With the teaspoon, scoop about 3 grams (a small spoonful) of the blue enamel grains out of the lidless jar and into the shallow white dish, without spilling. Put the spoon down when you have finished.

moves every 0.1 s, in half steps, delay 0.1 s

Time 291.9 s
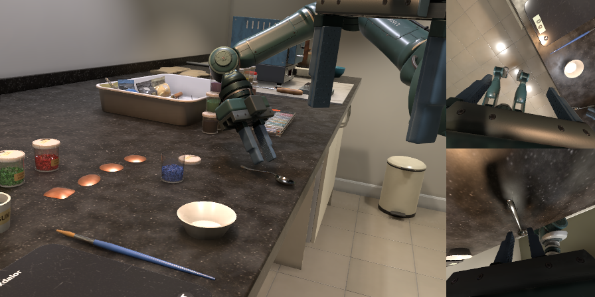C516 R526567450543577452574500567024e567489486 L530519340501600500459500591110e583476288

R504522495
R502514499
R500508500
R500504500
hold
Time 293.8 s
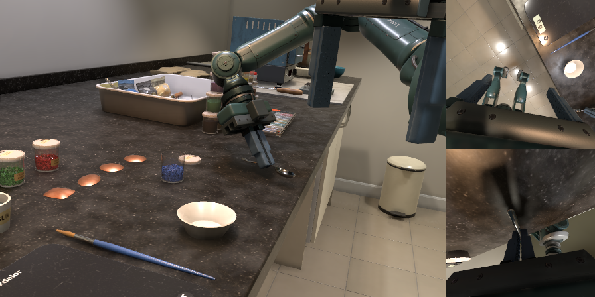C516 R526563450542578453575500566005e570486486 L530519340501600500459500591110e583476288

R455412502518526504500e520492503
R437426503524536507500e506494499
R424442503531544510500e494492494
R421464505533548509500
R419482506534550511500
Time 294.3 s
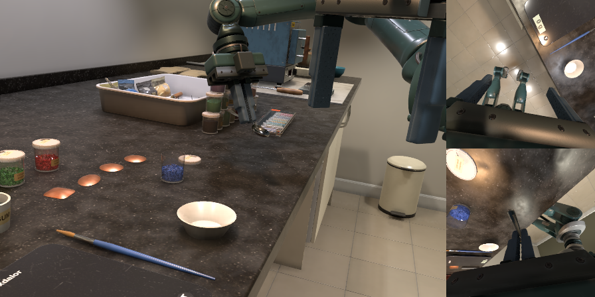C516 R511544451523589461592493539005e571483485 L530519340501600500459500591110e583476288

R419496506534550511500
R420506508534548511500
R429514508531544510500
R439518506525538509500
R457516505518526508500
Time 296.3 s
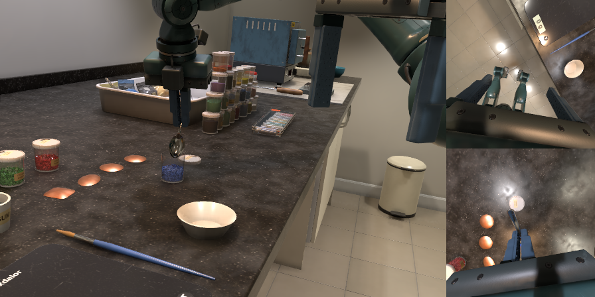C516 R483549447508595531598497482005e543472455 L530519340501600500459500591110e583476288

R500522491517500497500e477512479
R503522496510500497500e482514492
R501522497e488516502
R499522498491500500500e498524526
R500520500480500504500e509526545
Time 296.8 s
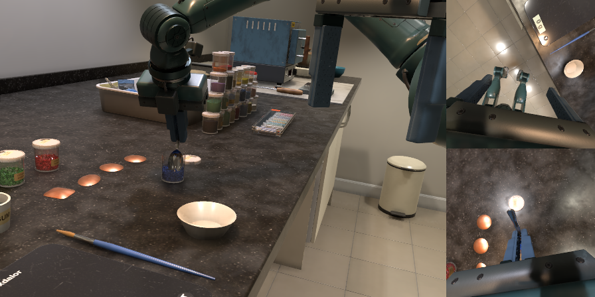C516 R483555445510591541598498481005e539477454 L530519340501600500459500591110e583476288

R500518504471500505500e521526559
R500516504464500506500
R500512504462500505500
R501508506462500505500
R501500511463502504500
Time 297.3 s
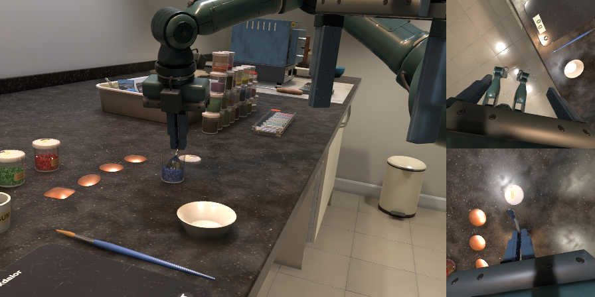C516 R483559446505599513598497482005e546485471 L530519340501600500459500591110e583476288

R501496511466502505500
R499492510466500505500
R501490511466500505500
R501492511464500506500
R501494511464500506500e531574540
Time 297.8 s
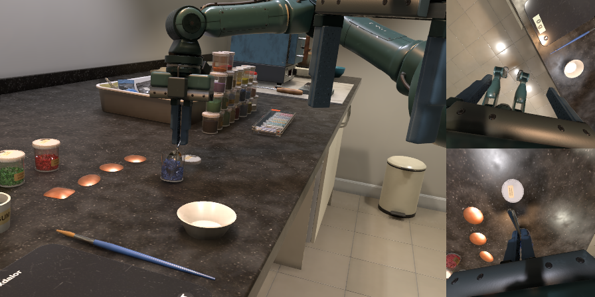C516 R484558448500598481598497483005e555501485 L530519340501600500459500591110e583476288

R500498509464500506500e526550527
R502500508462500505500e526518518
R502500508462500505500
R501500511464502506500
R500502512464502506500
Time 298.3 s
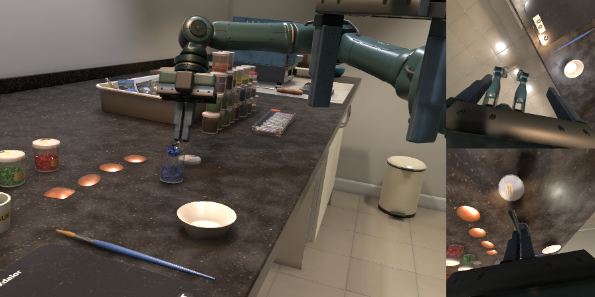C516 R484558450495585448599496485005e562506489 L530519340501600500459500591110e583476287

R499500510464502506500
R500500504463500504500
R501500502466500505500
R500500500472500504500
R498500501481502503500
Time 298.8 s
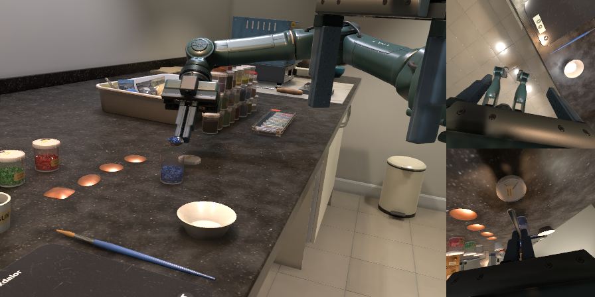C516 R484558451491562422599497485005e563508490 L530519340501600500459500591110e583476287

R501498497494500501500
R502494495504498500500
R506490485515496498500
R508488473520494498500
R513488454520490498500
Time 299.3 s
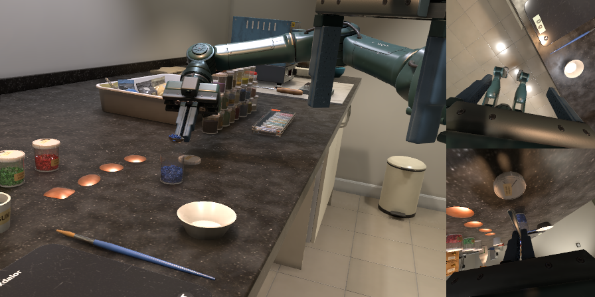C516 R485556449492565424599497487005e563507490 L530519340501600500459500591110e583476288

R517490436519486497500
R518494426512484498500
R521498422508482498500
R521502422504482500500
R521504422503482501500
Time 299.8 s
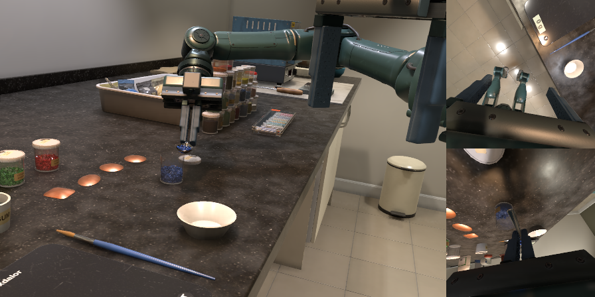C516 R489555431503574433600497500005e559513489 L530519340501600500459500591110e583476288

R521506422503482501500
R519508423502484499500
R518514426502484499500e463582470
R518518430500484500500
R515518441500486500500
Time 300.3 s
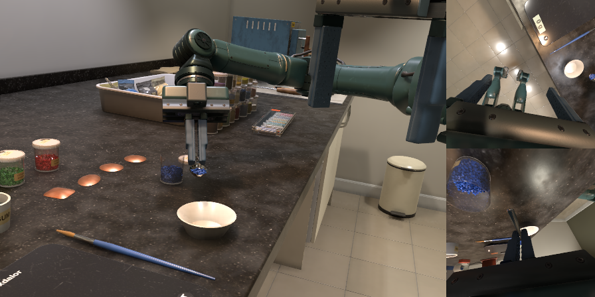C516 R494557411513576436599497516005e550532483 L530519340501600500459500591110e583476288

R511516457500490500500
R509516470500494500500
R505512484500496500500
R502506492
hold
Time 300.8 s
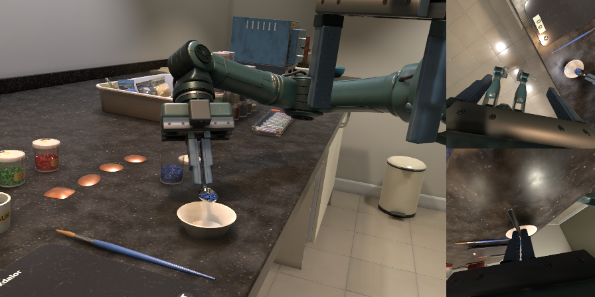C516 R496561402517576438597497523005e546538479 L530519340501600500459500591110e583476288

R500500500
hold
hold
R499504503505500504500
R497508504512500509500
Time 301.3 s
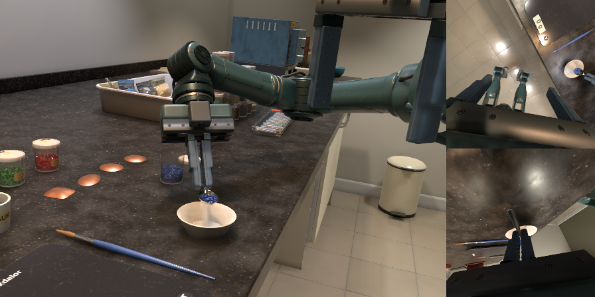C516 R496561402517577438597497523005e546538479 L530519340501600500459500591110e583476288

R497510502519500514500
R497512502527500519500
R497508504529500523500
R500500504529498523500
R502494503529498523500
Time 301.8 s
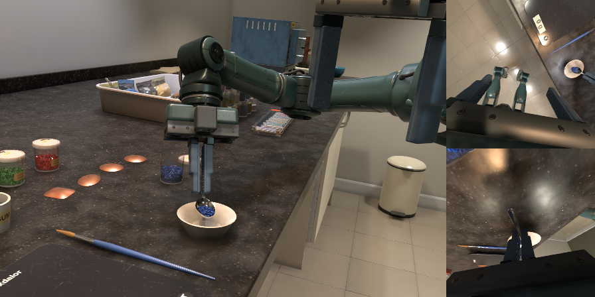C516 R495564403503590456597508523005e544536478 L530519340501600500459500591110e583476288

R501492502529500523500
R502490499529500523500
R502488499529500523500
R503488498530500522500
R505488497530498522500
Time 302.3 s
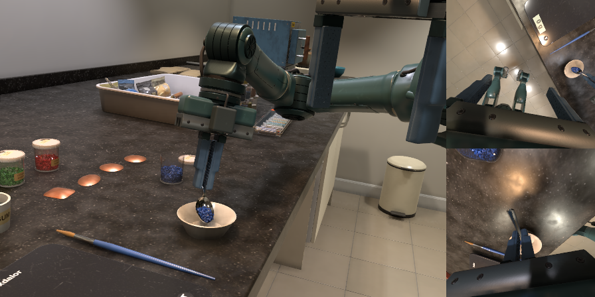C516 R496561403483597482594522527005e539537473 L530519340501600500459500591110e583476288

R507488496529498523500e475494475
R507488496528500521500e475486475
R506486494528500521500e472484470
R509488491529500523500e471480468
R510490490529500523500e471466468
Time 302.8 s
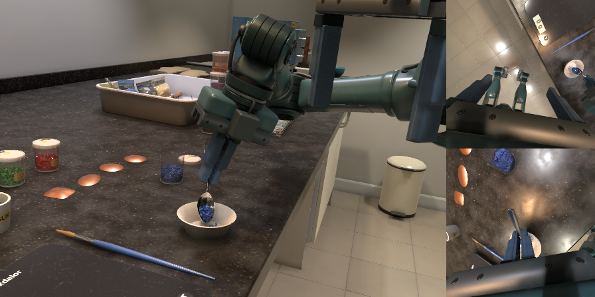C516 R497557401463592508588532535005e531534465 L530519340501600500459500591110e583476288

R509490488530498520500e470440471
R509490488530498520500e471420468
R510492490528500521500e473412460 Le500498500
R512494489528500521500e476410449
R510496490527500519500e481414437
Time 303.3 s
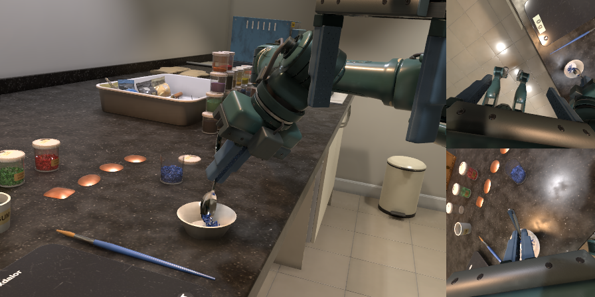C516 R500554398445577531580540545005e524514455 L530519340501600500459500591110e583476288

R509496491523500517500e485434444
R507496496516500512500e493454458
R503498501507500505500e498478480
R500500500
hold
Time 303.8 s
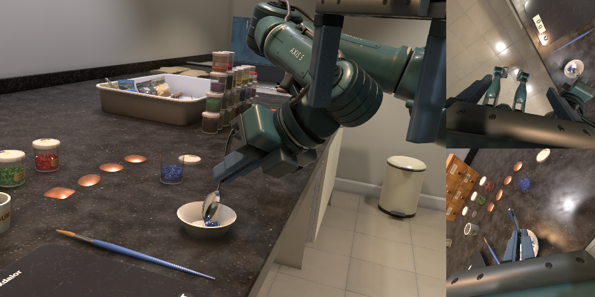C516 R501553397436565542576541551005e522503446 L530519340501600500459500591110e583476288

hold
hold
hold
hold
hold
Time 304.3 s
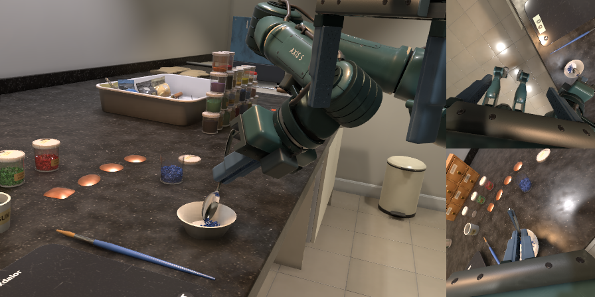C516 R501553396437565542576541551005e522503446 L530519340501600500459500591110e583476288

R502484503499500498500e507482505
R503468510494498494500e517474523
R509454529485494481500
R517452552475488468500
R524466567466486459500
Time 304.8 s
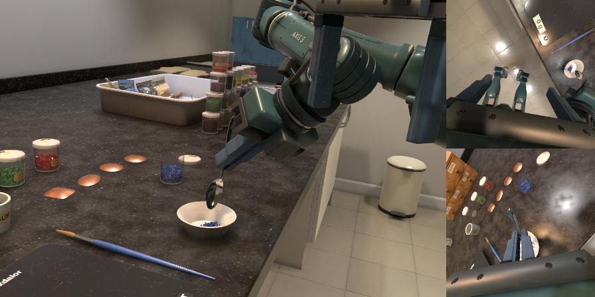C516 R503546401442574535578537550005e530501460 L530519339501600500459500591110e583476288

R527480574463484454500
R530494575462482452500
R530502575460482453500
R528506576460484453500
R528510576462484452500
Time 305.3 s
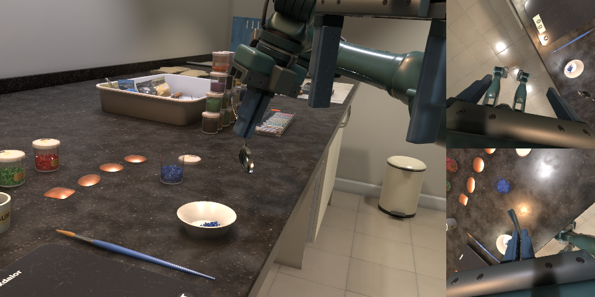C516 R511543421477597497582521553005e556517488 L530519340501600500459500591110e583476288

R530516575464482451500
R531520577464482451500
R531530577463482454500e544532514
R529540578464482456500e535528510
R524552564470486462500
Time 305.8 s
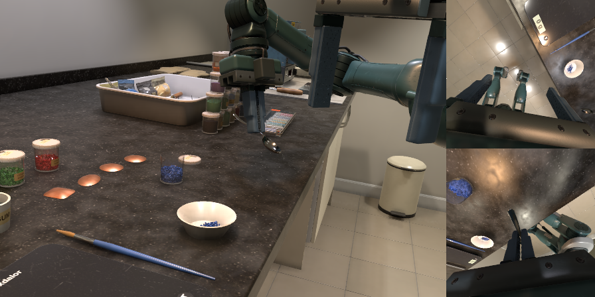C516 R519549441524590462578505562005e571527494 L530519340501600500459500591110e583476288

R518562549479490470500
R512564530489494483500
R506558515496496493500
R501546506499498498500
R499536503
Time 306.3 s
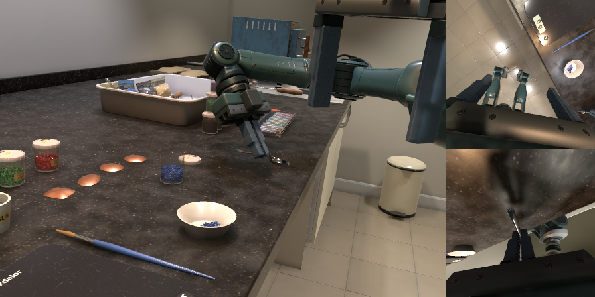C516 R523566451543577452574500567005e573527494 L530519340501600500459500591110e583476288

R500528500
R500520500
R500512500
R500508500
hold
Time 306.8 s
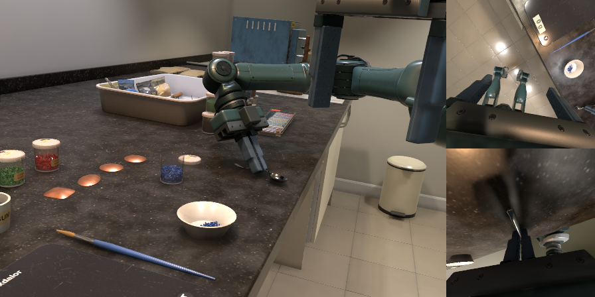C516 R523571451543577453574500567005e573527494 L530519340501600500459500591110e583476288

hold
hold
R499502498499500498515
hold
hold
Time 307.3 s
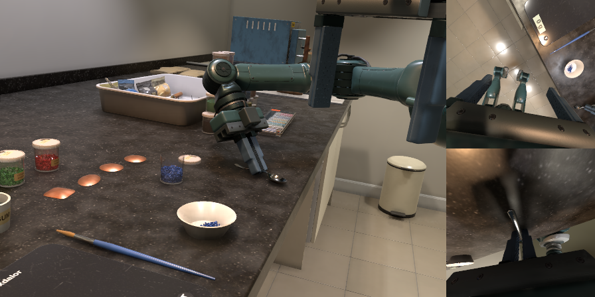C516 R523571451543577452574500567017e573527494 L530519340501600500459500591110e583476288

R504502503
R504494503
R502484503
R497464502500500500516e499508498
R494442506
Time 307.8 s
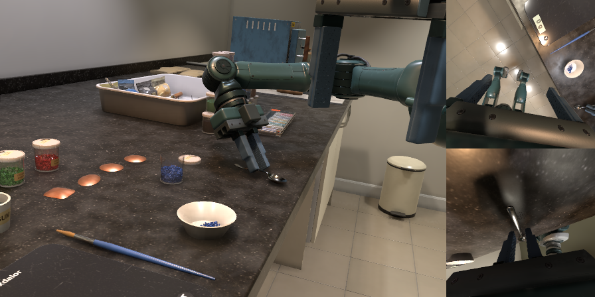C516 R523565451543577452574500567027e573527494 L530519340501600500459500591110e583476288

R492436507500500500531
R493448508
R491460509
R491462512e491474500
R490464510500500500516e494456501 Le501500502
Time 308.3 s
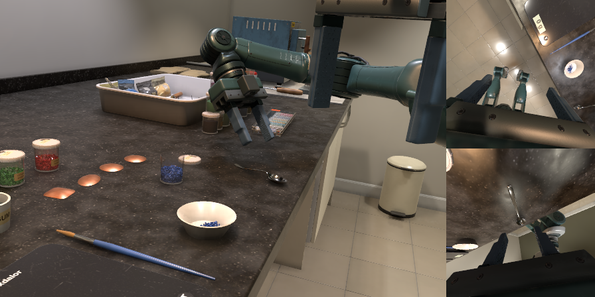C516 R521553454543577452574500567054e570525494 L530519340501600500459500591110e583476287

R491468509e493454499 Le501502502
R490470510e494462497 Le501500502
R490470510e493462495 Le500500500
R490472510e494460494
R490474510e494460494
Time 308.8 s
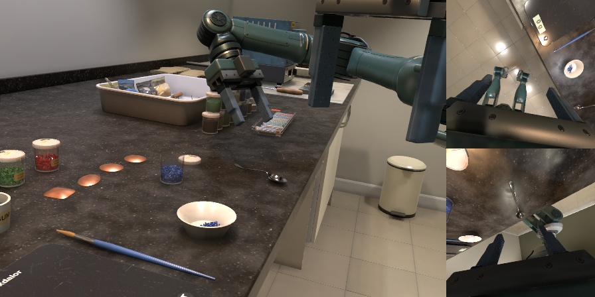C516 R518545456543576452574500567070e569513493 L530519340501600500459500591110e583476288

R490474510e492464493
R489478509501500502500e496464493
R493486504e494472494
hold
R500500500
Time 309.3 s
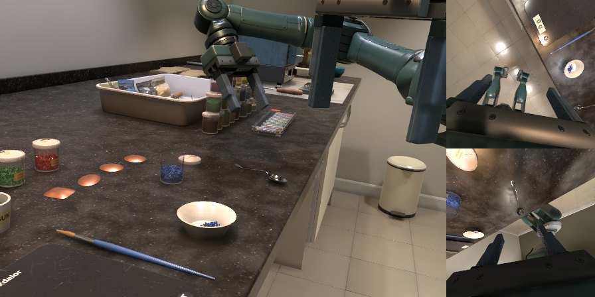C516 R516541458543577452574500567070e567506492 L530519340501600500459500591110e583476288

hold
hold
hold
hold
hold
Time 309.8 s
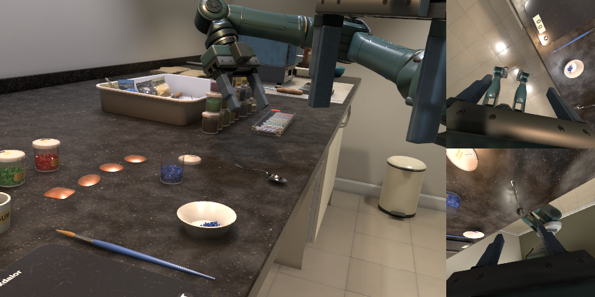C516 R516541458543577452574500567070e567506492 L530519340501600500459500591110e583476288

hold
hold
hold
hold
hold
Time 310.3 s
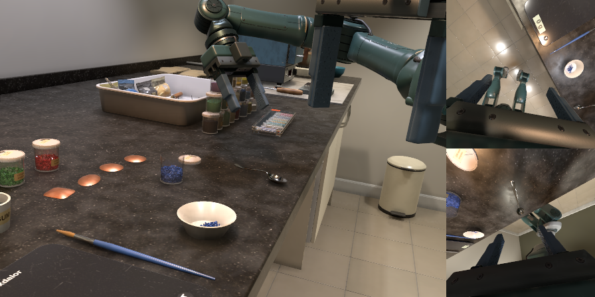C516 R516541458543577452574500567070e567506492 L530519340501600500459500591110e583476288

done
